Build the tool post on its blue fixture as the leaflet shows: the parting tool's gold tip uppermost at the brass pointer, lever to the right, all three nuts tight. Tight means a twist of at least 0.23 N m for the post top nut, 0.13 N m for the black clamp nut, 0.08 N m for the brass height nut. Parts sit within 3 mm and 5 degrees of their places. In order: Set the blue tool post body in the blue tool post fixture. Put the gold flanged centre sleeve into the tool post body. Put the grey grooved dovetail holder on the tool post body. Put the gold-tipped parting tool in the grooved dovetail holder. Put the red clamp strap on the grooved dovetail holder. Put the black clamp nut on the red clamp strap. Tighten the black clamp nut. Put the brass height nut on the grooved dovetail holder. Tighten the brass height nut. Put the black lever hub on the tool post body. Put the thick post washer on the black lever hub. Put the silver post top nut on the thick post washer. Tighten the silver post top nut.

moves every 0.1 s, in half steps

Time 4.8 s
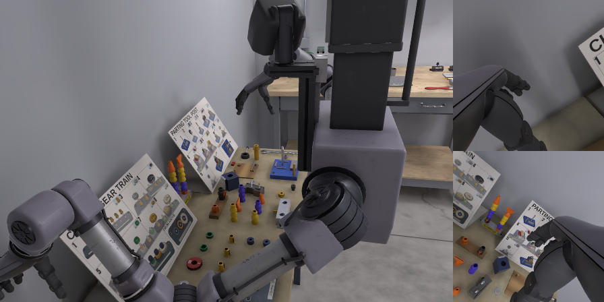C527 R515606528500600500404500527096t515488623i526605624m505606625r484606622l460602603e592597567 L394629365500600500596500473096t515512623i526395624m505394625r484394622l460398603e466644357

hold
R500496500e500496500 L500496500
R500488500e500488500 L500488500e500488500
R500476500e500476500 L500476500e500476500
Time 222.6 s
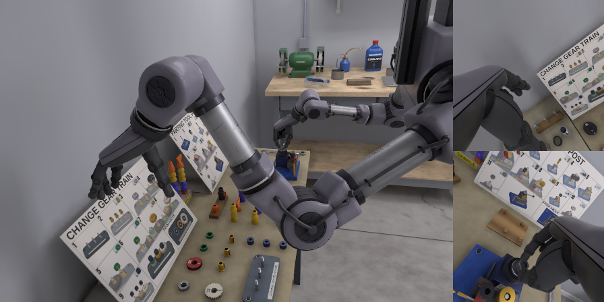C527 R545662570500600499407500537003t514534624i522560625m505545563r488543556l472540551e647626546 L453582376500600500596500473096t515512623i526395624m505394625r484394622l460398603e525597368

hold
hold
hold
hold
R499498503500498500500t501506498i499495498
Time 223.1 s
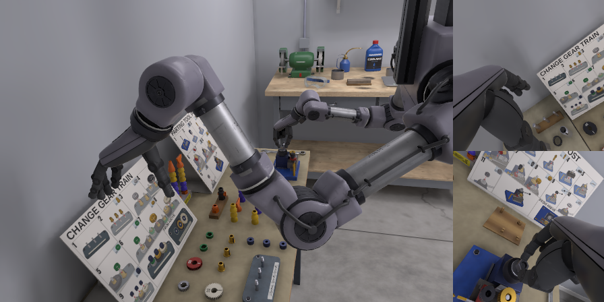C527 R545662570500600500408500539004t514534624i522560625m505545563r488543556l472540551e646628544 L453582376500600500596500473096t515512623i526395624m505394625r484394622l460398603e525597368

Rt500499500i500499500
R498500501500498500500i500501500
R500500500500492500500i500501500
R500500500499462498500t500500499i500501500
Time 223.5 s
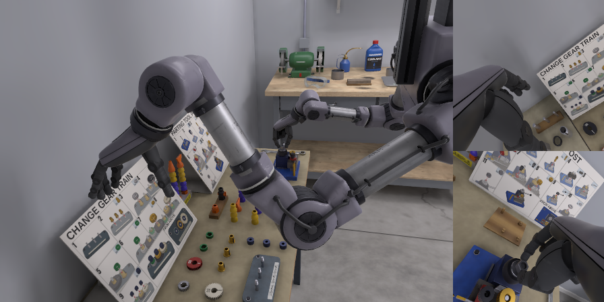C527 R545662570500600500407500536006t514532625i522561625m505545563r488543556l472540551e646627545 L453582376500600500596500473096t515512623i526395624m505394625r484394622l460398603e525597368

R498500501500430500500t500499500i500502500
R497500502500414500500t500495500i500505500m500500501
R497500499498410501500t501493500i501506500m500499505r500498504l500499504
R496498498498408501500t501495500m500498507r500499505
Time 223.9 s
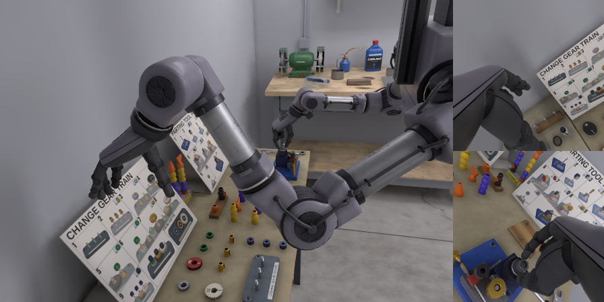C527 R544662571501600501401501490011t514529624i522565625m505545564r488543556l472540551e646616557 L453582376500600500596500473096t515512623i526395624m505394625r484394622l460398603e525597368

R497496499498414501500i500501500m500499507r500499505l500499504
R497496499498444501500m500500506r500499505l500499504
R499498498498478501500r500499504l500499504
Rr500499504l500499503
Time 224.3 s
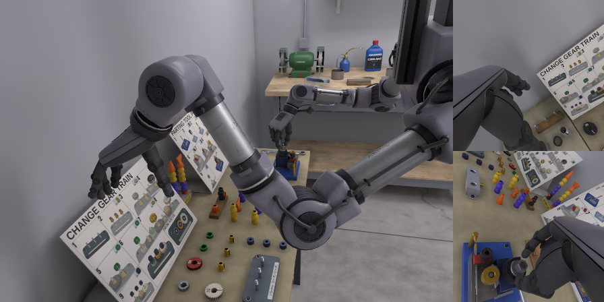C527 R544662570499600500417500444015t515525624i522567625m505543573r489541564l473539558e639614560 L453582376500600500596500473096t515512623i526395624m505394625r484394622l460398603e525597368

Rt500501500m500500501r500499502l500499502
R498500501t500498500i500503500m500500501
Rt500494500i501506500
R500500500499502498500t500491500i501509500
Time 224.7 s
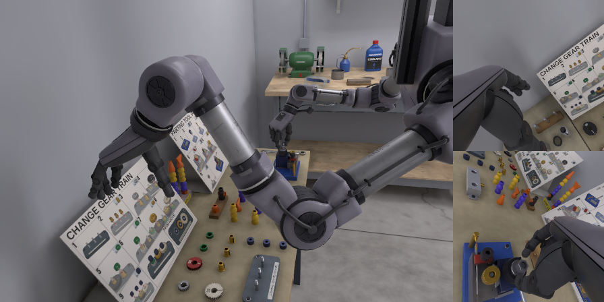C527 R544662570499600500417499444018t515523624i523570625m505543574r489540566l473538559e639614560 L453582376500600500596500473096t515512623i526395624m505394625r484394622l460398603e525597368

Rt500489500i501510500
R500500500500500500500i501508500
R502504503497498507500
R506506506491498512500
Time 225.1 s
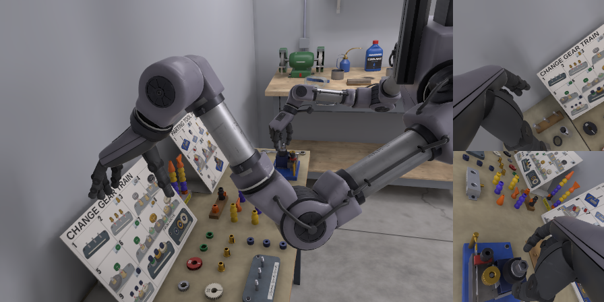C527 R544662570498600499417498444034t515513624i524580625m505544574r489540566l473538559e639614560 L453582376500600500596500473096t515512623i526395624m505394625r484394622l460398603e525597368

R507506507489500516500
R506506506489500516500
R506506506489500516500
R507506507489500516500
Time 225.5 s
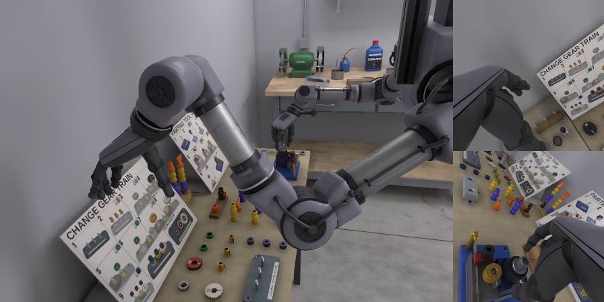C527 R544663571489599492418486444035t515512624i524581625m505544574r489540566l473538559e644608564 L453582376500600500596500473096t515512623i526395624m505394625r484394622l460398603e525597368

R507508507488500515500
R506508506489500516500
R506506506489500516500
R507506507489500513500
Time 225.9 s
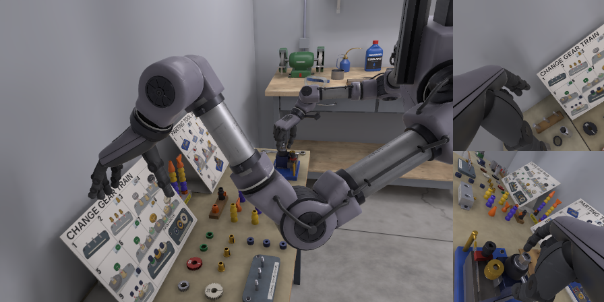C527 R546665572476596483421471446035t515512624i524581625m505544574r489540566l473538559e647605566 L453582376500600500596500473096t515512623i526395624m505394625r484394622l460398603e525597368

R503504505494502509500
hold
hold
hold
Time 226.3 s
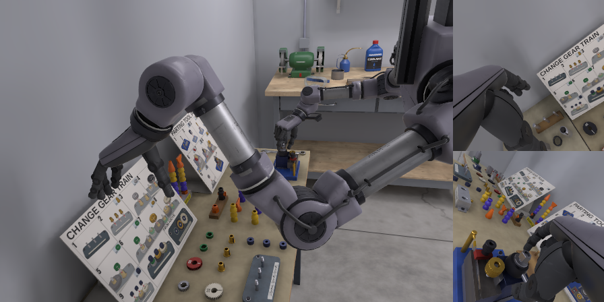C527 R546665573472594481422466448035t515512624i524581625m505544574r489540566l473538559e647605566 L453582376500600500596500473096t515512623i526395624m505394625r484394622l460398603e525597368

R505498516
R512498530
R515498533
R517500525500498500500i500499500
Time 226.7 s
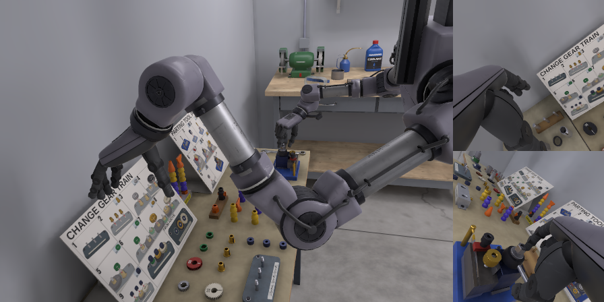C527 R547665577472594481422466448036t515512624i524584625m505544574r489540566l473538559e647603567 L453582376500600500596500473096t515512623i526395624m505394625r484394622l460398603e525597368

R523502511i500496500
R527502502i499494500
R527502491i499493500
R525504475i499492500
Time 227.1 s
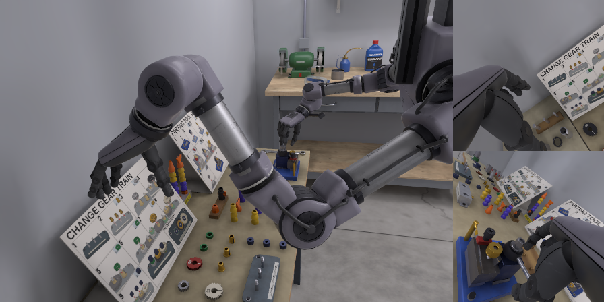C527 R550664580472594482422466448037t515512624i524584626m505544574r489540566l473538559e649598569 L452582377500600500596500473096t515512623i526395624m505394625r484394622l460398603e525597368

R518506464
R501504467i500501500
R484498482i500503500
R478500487i500506501
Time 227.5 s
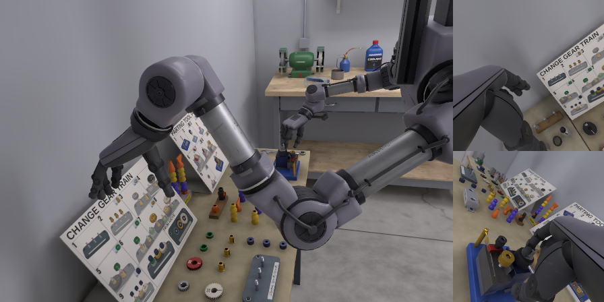C527 R553665574473594481422466447030t515512624i523572625m505544574r489540566l473538559e651597569 L453582377500600500596500473096t515512623i526395624m505394625r484394622l460398603e525597368

R473500498i501510501
R470500509i501511501
R475498525i501511501
R484496531i500505500
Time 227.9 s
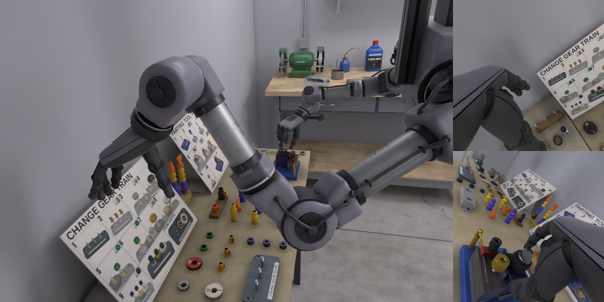C527 R548665575472594480423466446037t515512624i524585626m505544574r489540566l473538559e647603567 L453582376500600500596500473096t515512623i526395624m505394625r484394622l460398603e525597368

R502500527
R514502519i500498500
R520500514i500496500
R525500503i499493500
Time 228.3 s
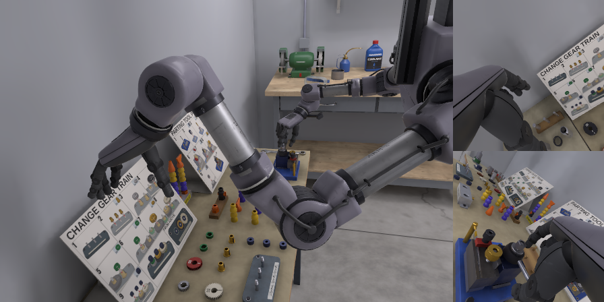C527 R549665579472594481422466447039t515512624i524589626m505544574r489540566l473538559e647602568 L452582376500600500596500473096t515512623i526395624m505394625r484394622l460398603e525597368

R527502491i499491500
R526504477i499491500
R520504464i499490499
R512508455i499494499
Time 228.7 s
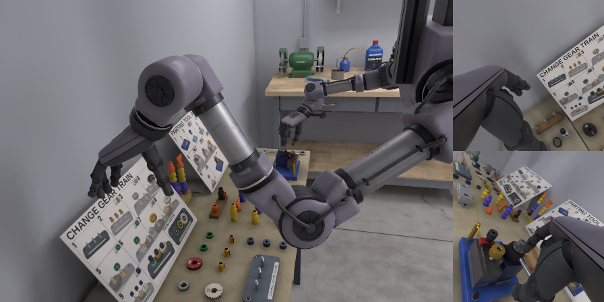C527 R553665578472594481421466448033t515512624i523576625m505544574r489540566l473538559e651596570 L452582377500600500596500473096t515512623i526395624m505394625r484394622l460398603e525597368

R490506469
R477498489i500503501
R473498502i500507501
R471498511i501510501
